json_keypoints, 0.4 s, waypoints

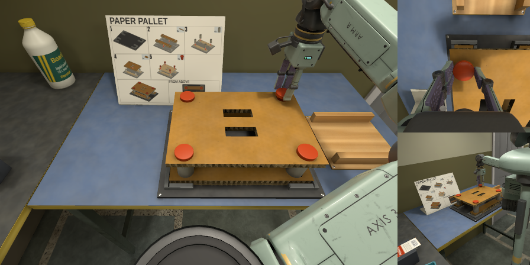R 711 -257 148, 0 0 -100, -100 0 0, 43. Base. Head 0 49. Camera 234 0 497, 66 0 -75, 0 -100 0
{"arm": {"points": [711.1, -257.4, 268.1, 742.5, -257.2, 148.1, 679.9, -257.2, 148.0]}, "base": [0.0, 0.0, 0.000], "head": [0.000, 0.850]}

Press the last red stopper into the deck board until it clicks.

{"arm": {"points": [711.0, -257.4, 257.5, 737.7, -257.2, 137.5, 684.6, -257.2, 137.4]}, "head": [0.002, 0.849]}
